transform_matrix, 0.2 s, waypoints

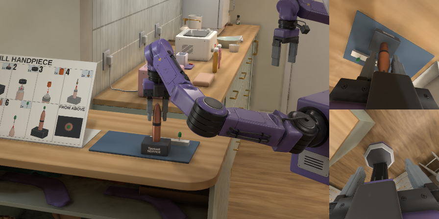R 397 -149 266, 0 0 -100, 0 -100 0, 94. L 489 404 132, 0 0 -100, 63 77 0, 38. Base. Camera -739 1568 676, 68 -67 -29, -69 -72 4
right matrix: 1.000 -0.001 0.000 0.397 -0.001 -1.000 0.000 -0.149 0.000 0.000 -1.000 0.266; gripper: 0.094
left matrix: -0.773 0.634 0.000 0.489 0.634 0.773 0.000 0.404 0.000 0.000 -1.000 0.132; gripper: 0.038
base: 0.000 0.000 0.000

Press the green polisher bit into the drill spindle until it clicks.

left matrix: -0.771 0.637 0.000 0.489 0.637 0.771 0.000 0.404 0.000 0.000 -1.000 0.135
